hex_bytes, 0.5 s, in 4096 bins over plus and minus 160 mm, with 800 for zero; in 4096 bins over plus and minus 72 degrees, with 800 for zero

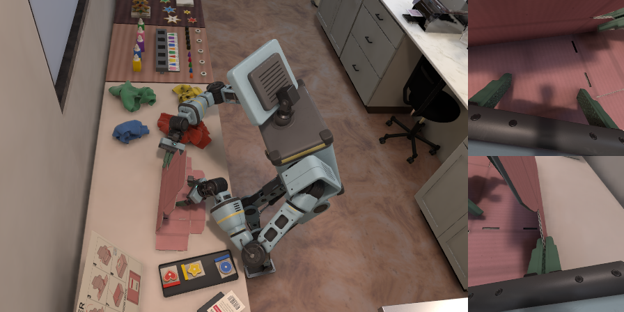R -139 1342 1070, -20 57 -80, -91 -41 -5, 2. L -40 1363 935, -64 73 26, 39 1 92, 110. Base. Camera 1382, 10 75 65, 99 -13 0

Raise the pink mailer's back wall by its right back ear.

8717D78236B76CCC1ED7B800800800800800800000800800800
